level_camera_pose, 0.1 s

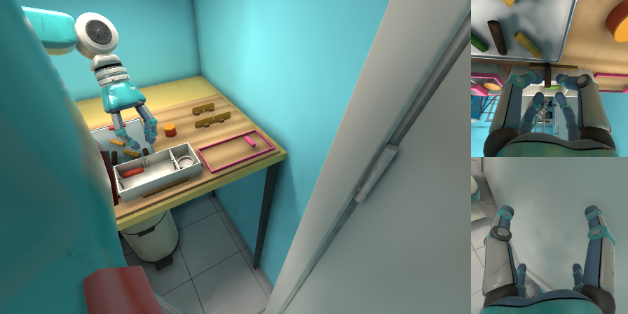R 316 548 -297, 47 66 58, 86 -20 -48, 126, tips 0 -73 123, 72 0 123, 0 72 123, -72 0 123. L -214 303 379, 27 90 -36, 21 30 93, 32, tips 0 22 123, 23 0 123, 0 -23 123, -22 0 123. Base. Head 52 43. Camera 1237, 0 68 73, 100 0 0
R579637176547566558586480452126t500500500i500500500m500500500r500500500 L447576345527590464521530593032t500500500i500500500m500500500r500500500 B500500500 E500500

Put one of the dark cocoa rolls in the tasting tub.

L447576344526590464522530593032 E500499
